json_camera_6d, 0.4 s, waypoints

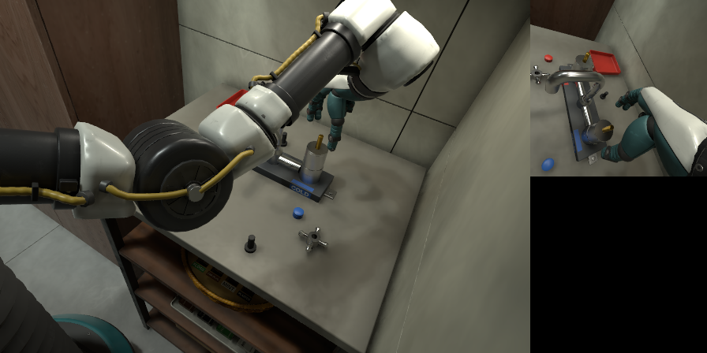R 111 -91 611, -11 71 70, -24 -70 67, 77, tips 15 3 125, 24 93 126, 6 96 125, -10 40 66, -21 39 60. Base. Camera 500, 11 -71 -70
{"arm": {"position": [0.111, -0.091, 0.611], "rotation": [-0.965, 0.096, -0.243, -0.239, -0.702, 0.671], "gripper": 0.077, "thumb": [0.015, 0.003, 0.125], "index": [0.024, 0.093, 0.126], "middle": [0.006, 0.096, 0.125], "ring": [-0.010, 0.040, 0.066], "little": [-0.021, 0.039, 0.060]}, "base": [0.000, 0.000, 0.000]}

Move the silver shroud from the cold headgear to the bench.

{"arm": {"position": [0.108, -0.076, 0.626], "rotation": [-0.965, 0.096, -0.244, -0.239, -0.702, 0.671], "gripper": 0.057, "thumb": [0.015, 0.012, 0.125], "index": [0.024, 0.084, 0.125], "middle": [0.006, 0.085, 0.125], "ring": [-0.010, 0.040, 0.066], "little": [-0.021, 0.039, 0.059]}, "base": [0.000, 0.000, 0.000]}
